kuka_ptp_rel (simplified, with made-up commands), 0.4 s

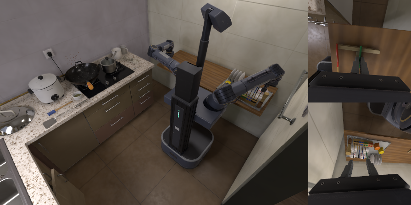R joints 2 -51 -20 119 -15 76 -41, 189 -370 1048, 53 13 -84, -24 97 0, 40. L joints 89 59 78 82 104 -80 80, 366 584 761, 0 -1 -100, 100 0 0, 4. Torso joints 421. Base. Camera -914 -439 1782, 49 50 -72, 69 -73 -3

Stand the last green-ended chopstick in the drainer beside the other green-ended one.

L: PTP_REL {A1 3.73, A2 -5.83, A3 6.65, A4 3.91, A5 3.68, A6 -0.03, A7 -3.12}
L: GRIP(0.0)
